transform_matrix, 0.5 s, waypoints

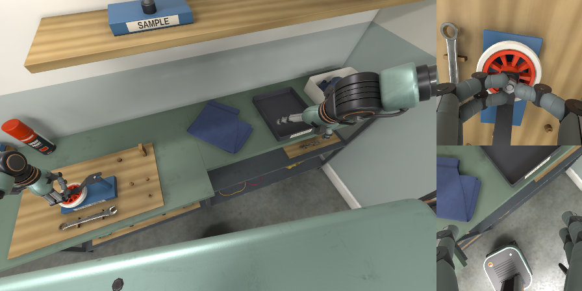R 418 -340 1127, 40 -12 -91, -43 -90 -7, 126, tips 0 -75 146, 12 74 147, -12 74 147. L 422 519 916, 1 0 -100, 97 25 1, 7, tips 0 14 130, 12 -9 131, -12 -9 130. Base. Camera 121 -12 1574, 52 -9 -85, -17 -99 0
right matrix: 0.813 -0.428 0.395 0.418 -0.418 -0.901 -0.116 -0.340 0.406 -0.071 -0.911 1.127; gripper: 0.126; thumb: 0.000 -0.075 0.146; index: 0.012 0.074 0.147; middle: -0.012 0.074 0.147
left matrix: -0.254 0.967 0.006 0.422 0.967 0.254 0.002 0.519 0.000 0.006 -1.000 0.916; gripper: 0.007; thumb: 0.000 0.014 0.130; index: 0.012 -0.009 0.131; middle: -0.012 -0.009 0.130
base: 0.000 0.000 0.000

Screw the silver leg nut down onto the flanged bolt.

right matrix: 0.813 -0.428 0.395 0.418 -0.419 -0.901 -0.116 -0.339 0.406 -0.071 -0.911 1.127
left matrix: -0.600 0.800 0.003 0.422 0.800 0.600 0.003 0.520 0.001 0.004 -1.000 0.914; gripper: 0.016; thumb: 0.000 0.019 0.130; index: 0.012 -0.015 0.131; middle: -0.012 -0.014 0.130
